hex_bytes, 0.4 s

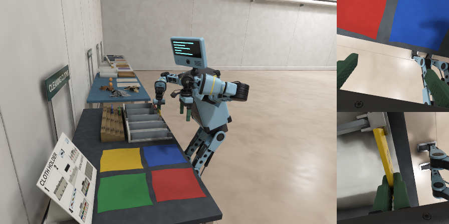R -68 684 1896, 0 100 1, 97 0 25, 5. L 113 432 1138, 0 100 0, -24 0 97, 110. Base. Camera 743, 1 34 94, 100 -4 0

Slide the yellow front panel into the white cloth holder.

801800873800800800FFD800800800800800800000800800800
